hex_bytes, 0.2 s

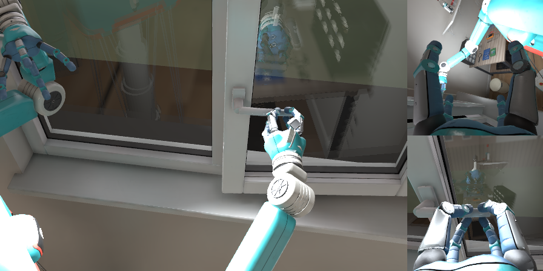R 163 740 693, 3 1 100, 66 75 -3, 19, tips 0 -14 120, 15 0 122, 0 18 123, -18 0 123. L -349 631 695, 47 36 -81, -88 9 -47, 126, tips 0 73 123, 73 0 123, 0 -73 123, -73 0 123. Camera 2122, -1 76 65, 100 1 0

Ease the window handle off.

7E47FB91B79687D808F8C800800800800800800800800800800800800800800800800800800000800800800800800800800800800800800800
